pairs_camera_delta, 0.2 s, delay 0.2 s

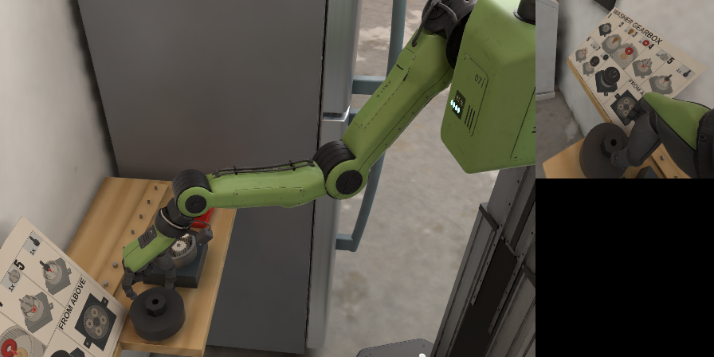R -226 213 1060, 1 80 60, -93 22 -29, 35, tips 15 12 124, 15 81 125, 6 44 74, -10 40 66. Camera 951, -1 -76 -65

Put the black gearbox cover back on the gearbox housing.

position x=+1 y=+4 z=+3 rotation rx=+0.0 ry=-0.1 rz=+0.2 grip=+1 thumb thumb_x=+1 thumb_y=+0 thumb_z=+0 index index_x=+0 index_y=+0 index_z=+0 middle middle_x=+1 middle_y=+0 middle_z=+0 ring ring_x=+0 ring_y=+0 ring_z=+0
